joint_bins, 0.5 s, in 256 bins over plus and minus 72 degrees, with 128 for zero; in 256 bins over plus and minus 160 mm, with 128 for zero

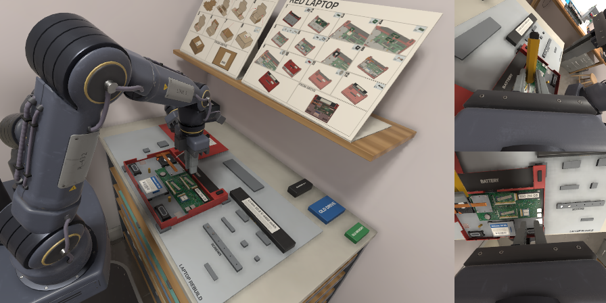R joints -22 22 -1 102 -20 65 30, 424 -117 164, 0 0 -100, 3 -100 0, 15. L joints 25 45 40 95 14 45 -60, 499 16 142, 0 -84 -55, -82 -31 48, 19. Torso joints 458. Base. Camera 134 -632 620, 53 64 -55, 81 -58 10

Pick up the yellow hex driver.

133 133 136 97 128 153 80 80 130 162 153 113 122 119 76 32 128 128 128 128
